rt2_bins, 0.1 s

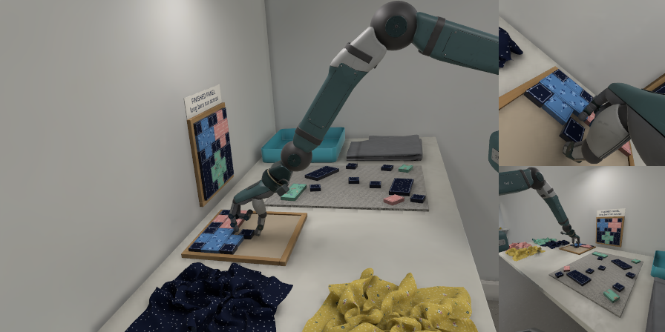R 713 -164 29, 14 3 -99, 93 -35 13, 26, tips 15 18 124, 15 75 125, 6 44 74. Base. Camera 685 837 518, 0 -95 -30, -99 3 -10

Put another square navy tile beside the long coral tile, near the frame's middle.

0 128 128 130 125 119 128 185 128 128 128 128 128 128 128 128 128 128 128 128
